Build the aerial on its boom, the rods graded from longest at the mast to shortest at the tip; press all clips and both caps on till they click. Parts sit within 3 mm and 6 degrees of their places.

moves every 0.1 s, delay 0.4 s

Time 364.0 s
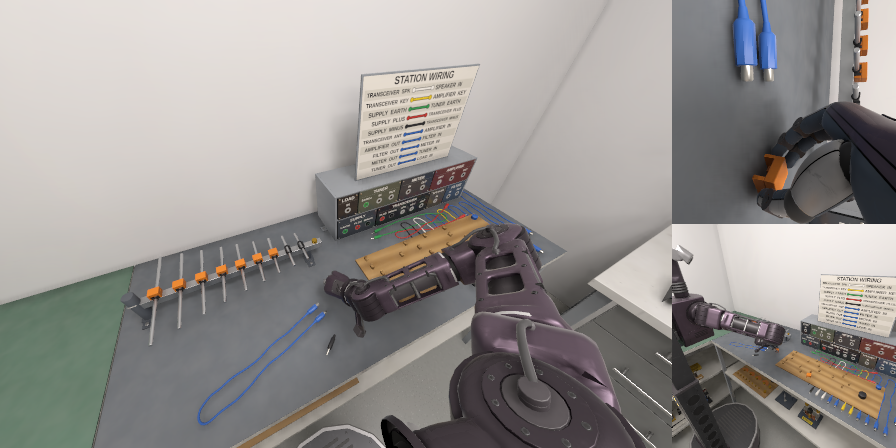C542 R503647341521579558406500533029t513519605i520561605m505561606r491535547l482535543e573577314 E472542

Rl501499503
R500494499r500500502
R500486499r500500502
R499480499l500500501
R499476500r500500501
R499478500r500500501
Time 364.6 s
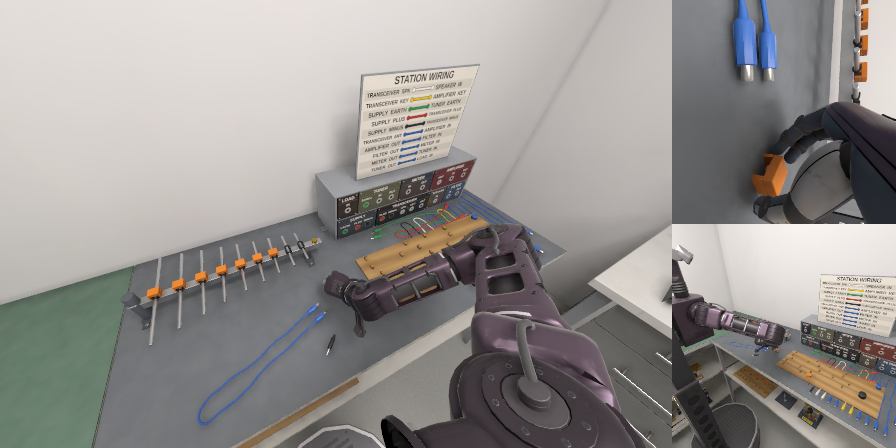C542 R503647341521579558406500533039t513514605i520564605m505565606r492534553l482533548e573577314 E472542

R499482499
R499489499
hold
hold
R499490499500499501500t500503500i500498500m500497500
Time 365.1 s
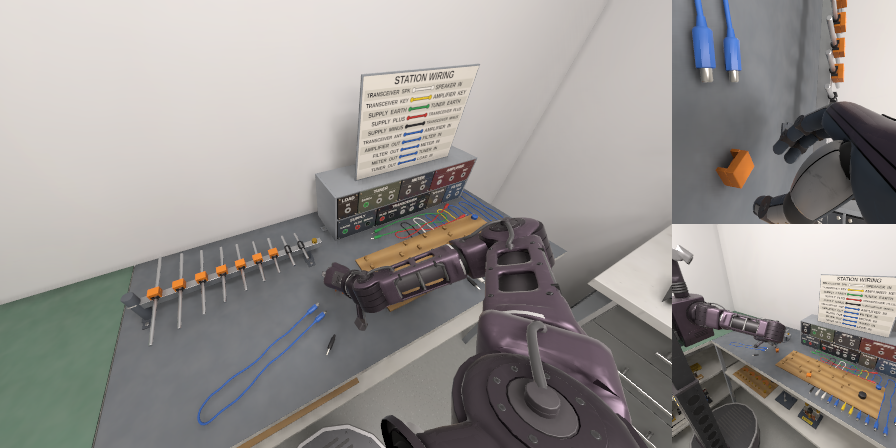C542 R503638341521579558406500533039t513514605i520564605m505565606r492534555l482533550e576572313 E472542

R497479498499497501500t500504500m500497499
R492471494496492501500t500509499i499496500m500495499r500500498l500500498
R487468489492486501500t500502500i500499500m500498500r500501500l501500500e508478497
R482473485489478501500t500505499i500497500m500496500r500500499l500500499e506476498
R478481481487473501500t500498500i501500500m500500501r500500501l500500501
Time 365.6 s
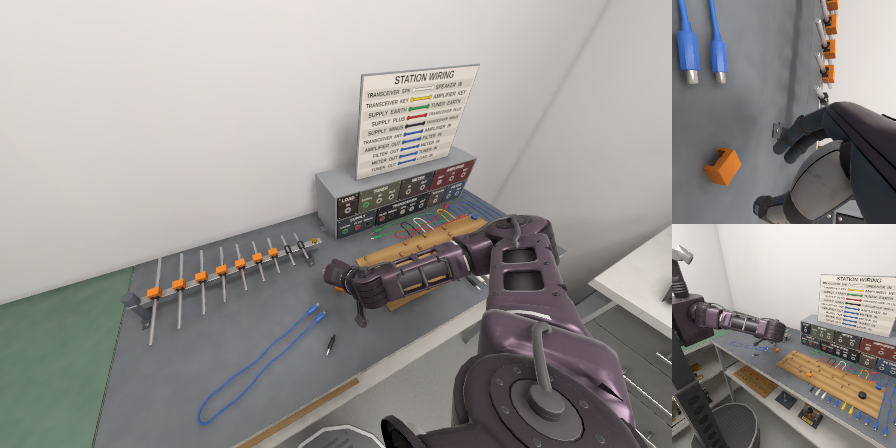C542 R503633341520579558405500533038t513514605i520564605m505565606r492534555l482533550e577570313 E472542

R476489479485471500500m500501500
R476494479485470499500i500501500
R476497479485470497500
R477498478486470495500
R479499478487471494500
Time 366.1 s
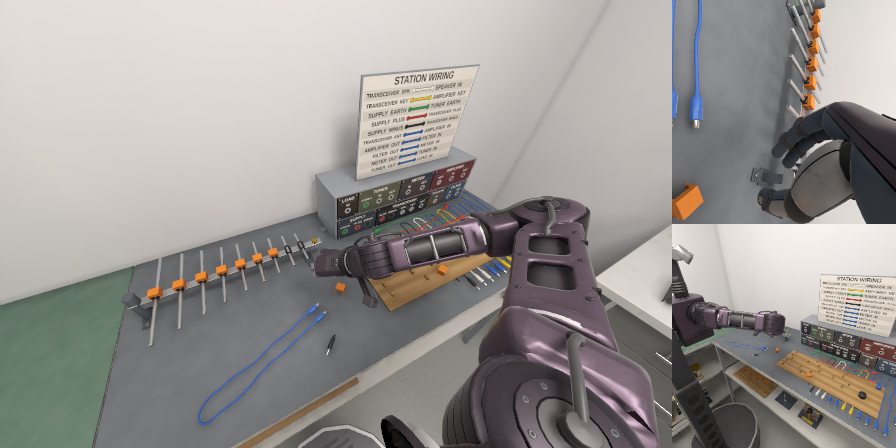C542 R495620335502587549400501502027t513521604i520560605m505560605r492534555l482533549e580560312 E472542

R481500477488472493500
R484499478489475493500
R486499480491478493500
R488500482493481494500
R490500485495484494500
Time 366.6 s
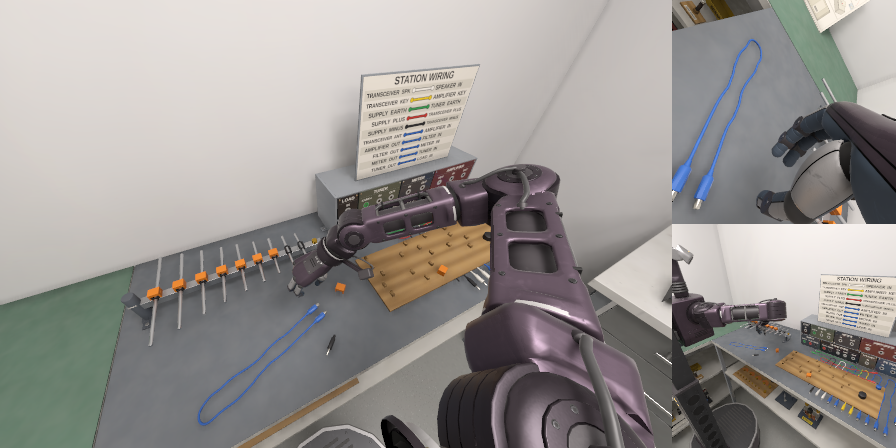C542 R483618323489597521414501449031t513518604i520561605m505561605r492534555l482533550e567551321 E472542

R493500489496488495500
R495499491497492496500
R498500494499496498500
hold
R500500499
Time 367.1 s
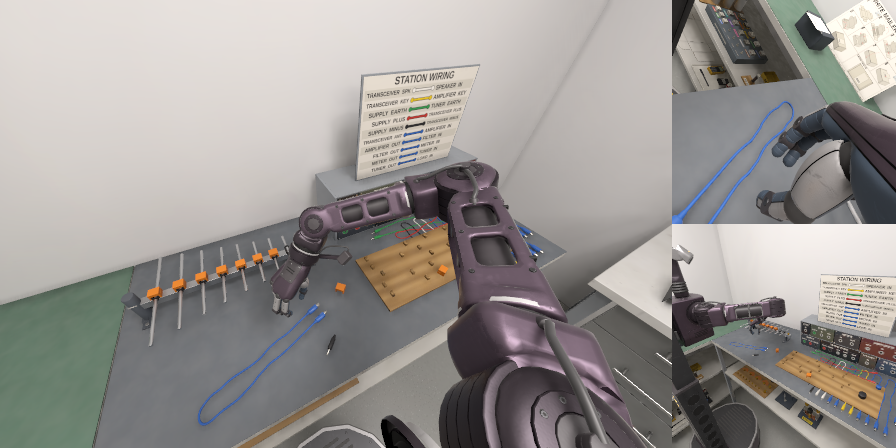C542 R476618313497600503440500420031t513518604i520561605m505561605r492534555l482533550e551554327 E472542

R500499499500500500500
hold
B500494503
R499500499 B502485508
B504474513
B505464517
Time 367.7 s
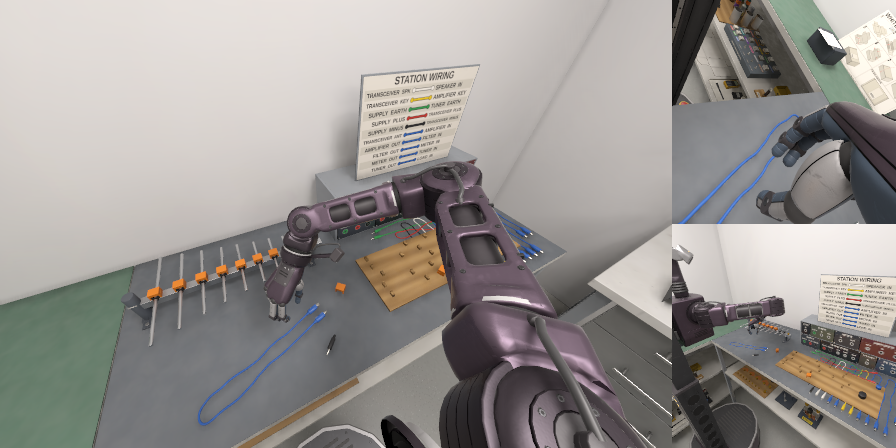C542 R475618311500600500447500415031t513518604i520561605m505561605r492534555l482533550e547554327 E472542

B505456521
B506450524
B507446525
B508445526
B508446526
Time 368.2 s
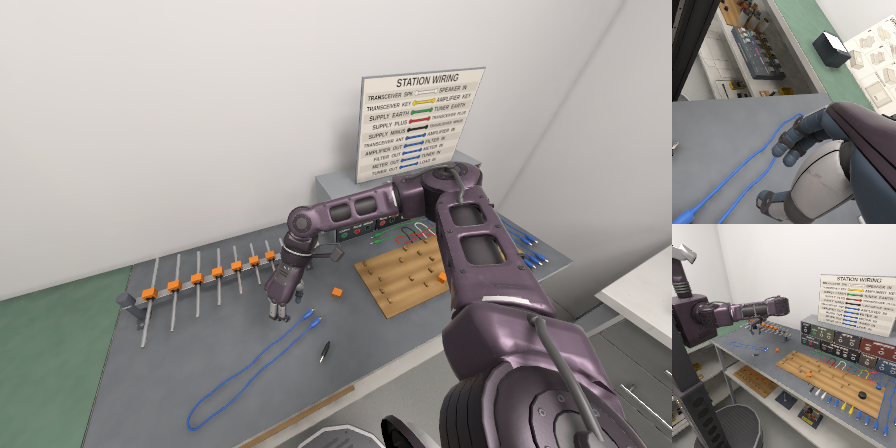C542 R475618311500600500447500415031t513518604i520561605m505561605r492534555l482533550e548554328 E472542

B508449525
B507453523
B505460519
B504469515
B503479511
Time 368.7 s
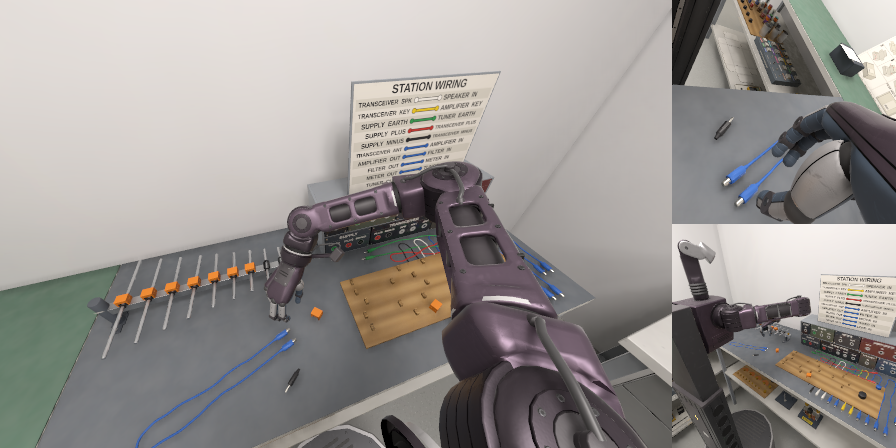C542 R475618311500600500447500415031t513518604i520561605m505561605r492534555l482533550e547554327 E472542

B501489506
hold
hold
hold
hold
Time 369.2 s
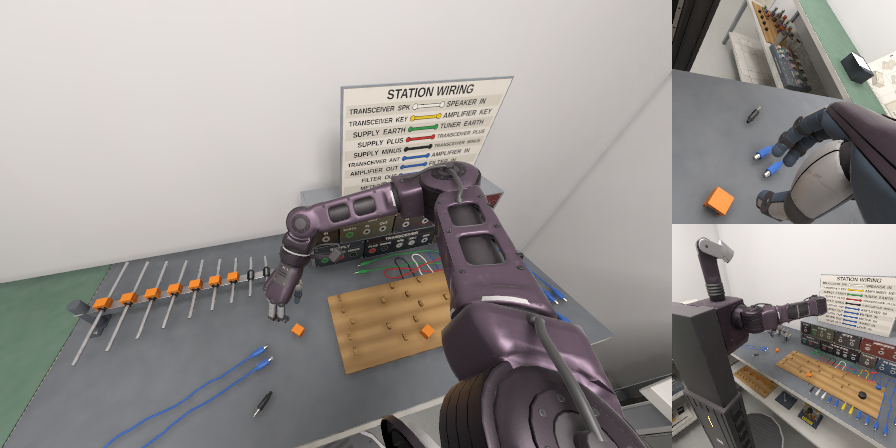C542 R474618310500600500447500415031t513518604i520561605m505561605r492534555l482533550e546554327 E472542

R501502500
R501512499
R500523499
R500531500
R500535500
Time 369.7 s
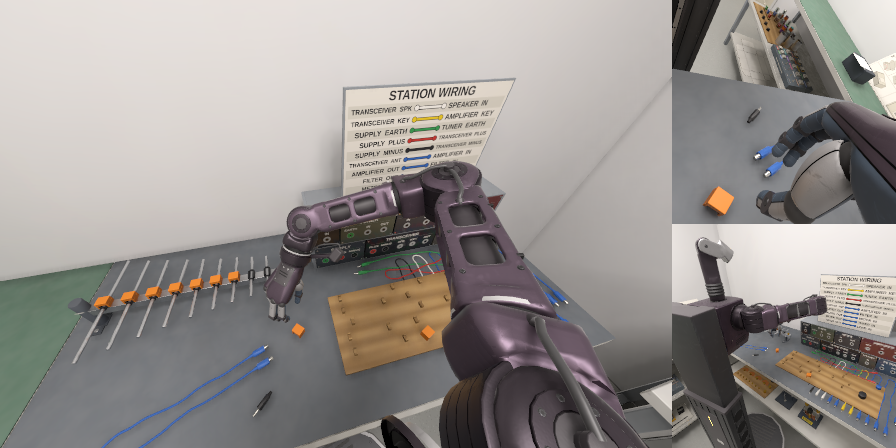C542 R475618311500600500447500415031t513518604i520561605m505561605r492534555l482533550e547554328 E472542

R500533499e493515500
R500526499
R500515499
hold
hold
